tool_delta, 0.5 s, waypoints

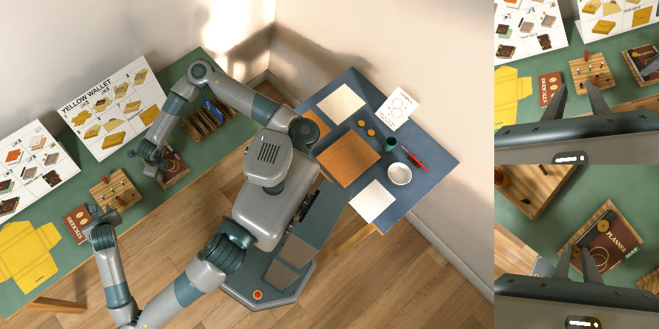R -327 1578 613, 0 100 0, 25 0 97, 23. L -511 1443 406, -34 77 54, 85 0 53, 44. Base. Camera 1628, 3 92 39, 100 -3 0

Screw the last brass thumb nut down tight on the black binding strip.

R500500501500500631477 L501500500499500501500 B500500500
